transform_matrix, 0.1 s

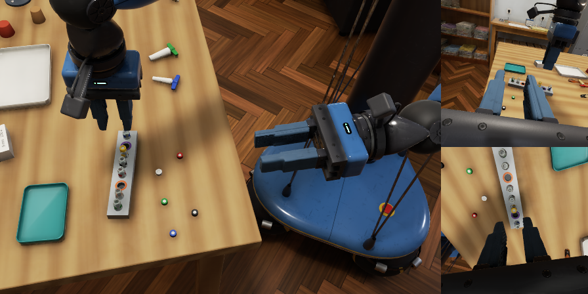R 497 -457 116, 0 -1 -100, 39 -92 1, 26. L 495 -219 164, 50 -86 -9, -87 -50 0, 30. Camera 817 -186 622, -54 -17 -82, -36 93 5
right matrix: 0.922 0.387 -0.003 0.497 0.387 -0.922 -0.009 -0.457 -0.006 0.007 -1.000 0.116; gripper: 0.026
left matrix: 0.045 -0.867 0.496 0.495 -0.081 -0.498 -0.864 -0.219 0.996 -0.001 -0.092 0.164; gripper: 0.030

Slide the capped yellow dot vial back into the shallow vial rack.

done
